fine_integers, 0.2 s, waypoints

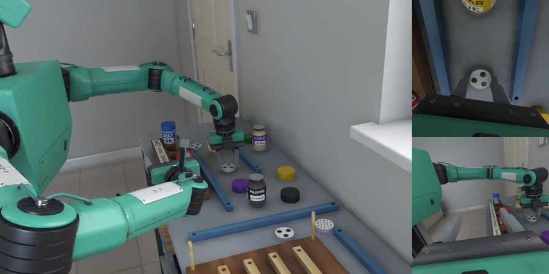R 445 -60 201, -32 95 -1, 95 32 -1, 85. L 611 228 21, 1 1 -100, 100 10 1, 45. Base. Camera 585 -1003 639, -3 92 -38, 100 0 -9
44550,-5970,20069,-9756,-13452,-9571,8452,61111,22808,2067,21110,23261,162,4485,0,0,0

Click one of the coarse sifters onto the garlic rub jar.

44520,-5984,20091,-9675,-13504,-9495,8452,66204,28948,9229,13980,28149,200,3507,16,48,1
